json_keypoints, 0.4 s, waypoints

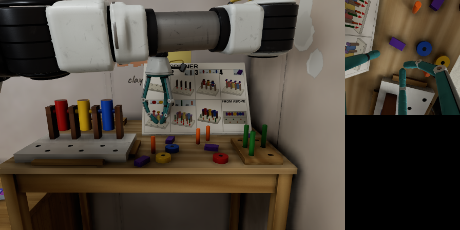R 430 -329 87, -1 1 -100, -99 17 1, 40, tips 0 -60 199, 8 4 200, -8 5 200. Camera -298 -439 287, 97 9 -24, 9 -100 -1
{"arm": {"points": [431.4, -330.3, 207.1, 459.6, -334.4, 86.9, 401.0, -324.3, 87.5], "thumb": [0.0, -60.3, 199.3], "index": [7.8, 4.4, 199.6], "middle": [-7.9, 4.6, 199.8]}}

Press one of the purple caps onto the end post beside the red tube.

{"arm": {"points": [432.3, -355.0, 167.6, 460.6, -361.3, 47.4, 402.8, -348.7, 47.8], "thumb": [0.0, -60.8, 199.8], "index": [8.1, 4.8, 200.0], "middle": [-8.4, 4.7, 200.1]}}
